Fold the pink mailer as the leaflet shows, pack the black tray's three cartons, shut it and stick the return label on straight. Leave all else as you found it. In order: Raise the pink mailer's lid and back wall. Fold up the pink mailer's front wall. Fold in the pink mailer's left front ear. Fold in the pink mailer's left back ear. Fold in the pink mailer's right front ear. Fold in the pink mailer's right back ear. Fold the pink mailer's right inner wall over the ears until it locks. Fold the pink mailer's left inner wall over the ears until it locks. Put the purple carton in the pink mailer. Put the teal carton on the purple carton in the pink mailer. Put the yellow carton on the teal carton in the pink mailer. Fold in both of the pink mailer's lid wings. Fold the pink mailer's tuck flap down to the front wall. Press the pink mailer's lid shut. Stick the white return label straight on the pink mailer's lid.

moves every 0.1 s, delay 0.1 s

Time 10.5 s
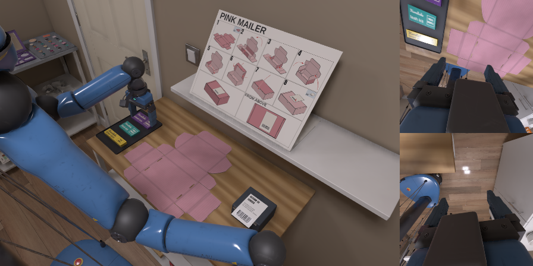C544 R533700311500600500582500443094e457651333 L443684460500600500582500443094e372647430

hold
R497499504501500499500 L495500502502500499500
R493499510502500499500 L487500504504500497500
R486497521504500498500 L474501509508500494500
R478495532506500496500 L460502514512500492500
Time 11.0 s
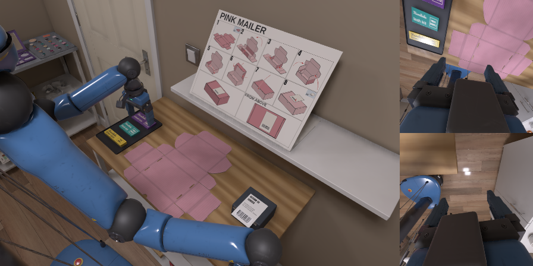C544 R530700315502600503582500443094e453654335 L437685462505600507582500443094e365652427

R473494540507500495500 L449502516513500491500
R471494544508500494500 L445501517511500492500
R470494545509500494500 L444502516508500495500
R470495546509500495500 L445503515506500497500
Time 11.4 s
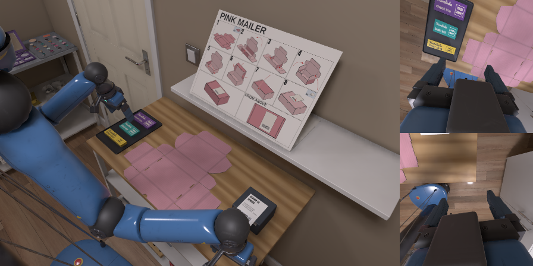C544 R518697334511598515582499443094e436661341 L414685469517596523582499443094e341662420

R471496545507500496500 L446503515504500498500
R472496544505500497500 L446502515503500499500
R471495545504499498500 L446502515503499499500
R470495544503499499500 L448503514503499498500
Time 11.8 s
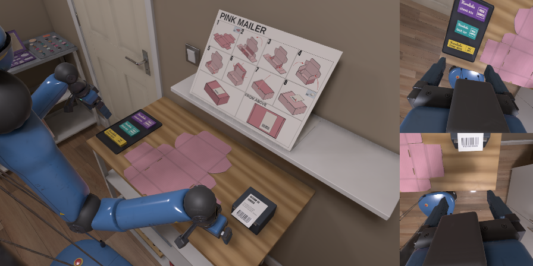C544 R505695354516596522582499443094e420665346 L390686476520594528582500443094e325665411

R469495543502500499500 L457502511503500499500
R470495543502500499500 L471501507502500500500
R470495544502500500500 L484501504501500500500
R471496544503500500500
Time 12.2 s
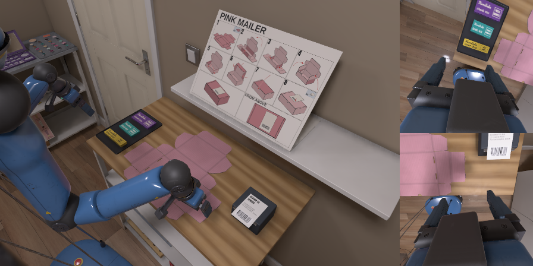C544 R491693374518595524582499443094e408665346 L376687480522593530582500443094e318665405

R471496544503500499500
R471495544502500499500
R470495544502500499500
R469495543502499499500
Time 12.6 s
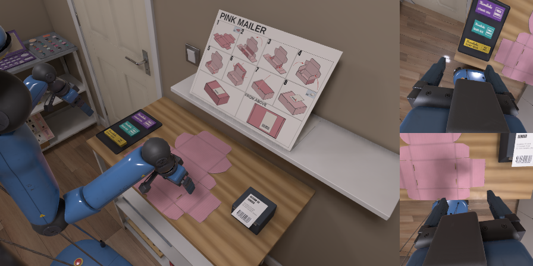C544 R478691393519594527582499443094e402665342 L376687480521593530582500443094e318665404

R470495544502499499500
R470495544502500500500
R472495543503500500500
R474495541503500499500
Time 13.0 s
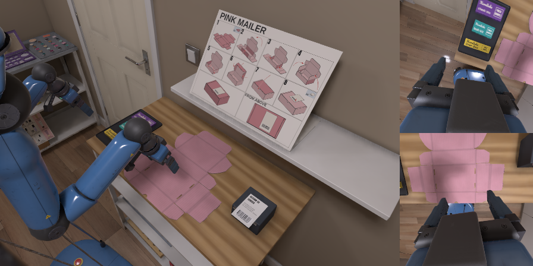C544 R465688412521593529582500443094e404665340 L376687480521593530582500443094e318665404

R478496534
R485497523
R492499513
hold
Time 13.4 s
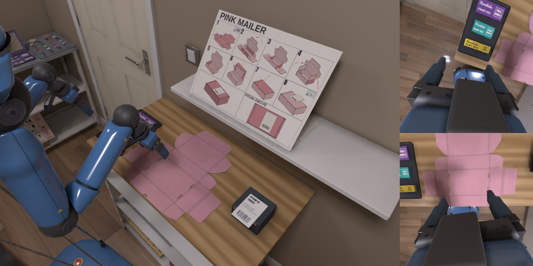C544 R458687423521593530582500443094e407665343 L376687480521593530582500443094e318665404

hold
hold
R500499500
B500499499
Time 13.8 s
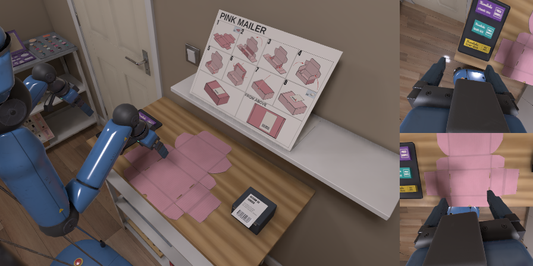C544 R458687423521593530582500443094e407665343 L376687480521593530582500443094e318665404

B499493495
B498482488
B497471482
B495463476
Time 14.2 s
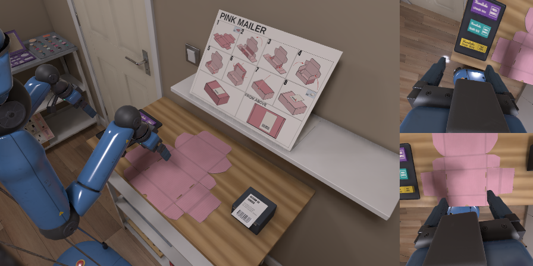C544 R464687416523593529580499440094e412665336 L384687475523593529580499440094e325665401

B494457472
B494456471
B495458472
B495464476
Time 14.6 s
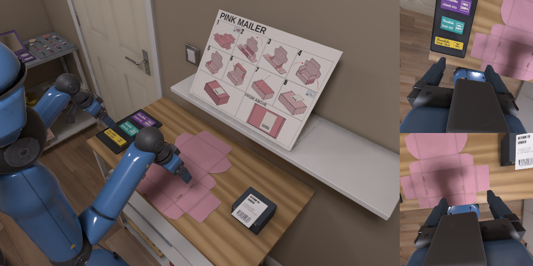C544 R485687391524593528575501433094e424665318 L410687457524593528575500433094e343665390

B496473482
B498484488
hold
hold
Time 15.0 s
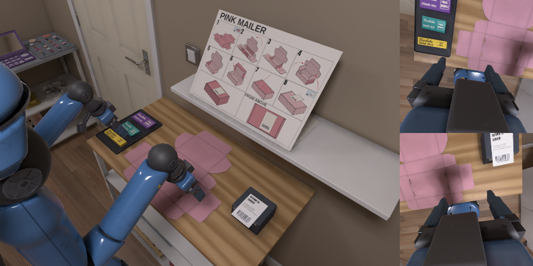C544 R491687380525593527572501431094e428665310 L419687449525593527572500431094e350665385

B500500500
R499503501e500503500 L499504501e500503500
R501510498e500510500 L501510498e500510500
R502518497e500517500 L502517497e500517500
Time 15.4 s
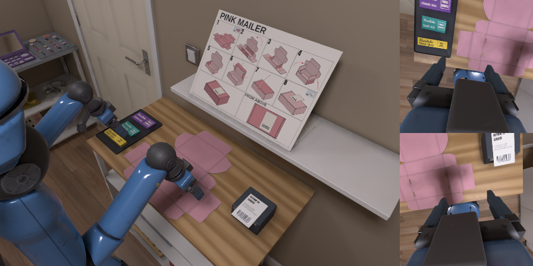C544 R490689381526593527572500431094e428667310 L418689451526593527572500431094e350667385

R501524499e499520499 L501523499e499520499
R499525501e498520498 L499525501e499520499
R498522501e499520499 L499522501e499520499
R499519501e500520500 L499519501e500520500
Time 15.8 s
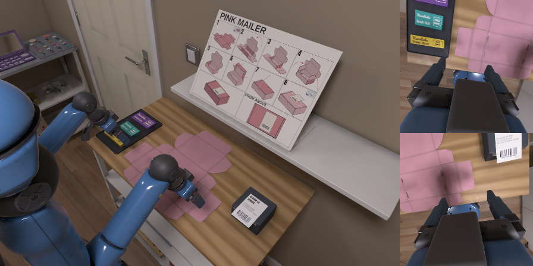C544 R491700381526593527572500431094e428676309 L419700450526593527572500431094e350676384

R500514500e502520502 L500514500e502520502
R501507499e502514503 L500506499e503514502
hold
R500499500
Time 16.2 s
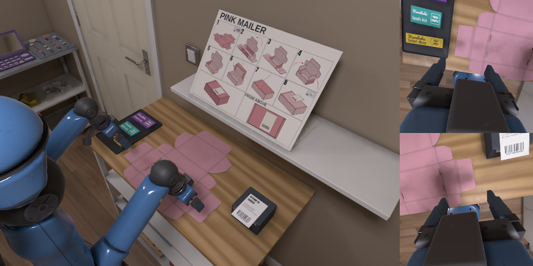C544 R491704381526593527572500431094e428682310 L419703450526593527572500431094e350682385

hold
hold
R501503507 L504503502500500500466
R502505516 L511505504
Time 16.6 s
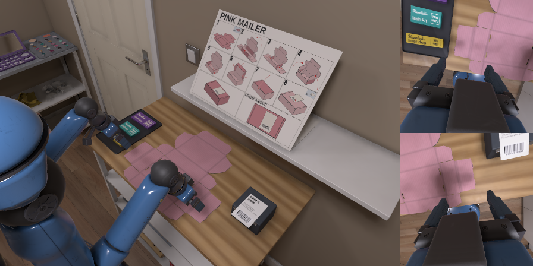C544 R491704382526593527572500431094e429682311 L419704450526593527572500431094e350682385

R504509529501500499500 L519509507501500499500
R506513541 L526512510
R506514548502500499500 L532515512502500499500
R506514551 L536517513502500498500
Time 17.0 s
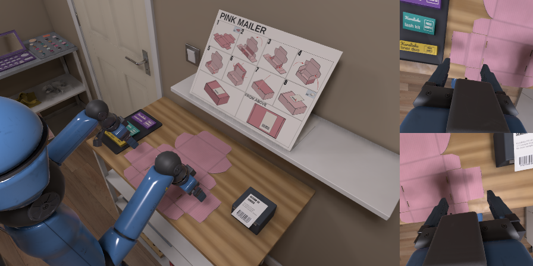C544 R493709399527592528572500430094e435682320 L430709454527592528572501431061e356682390

R506515551502499498500 L537518513502500498500
R506515550 L537518514502500498500
R506515550502500499500 L537517513502500498500
R506514551502500499500 L537517513502500498500
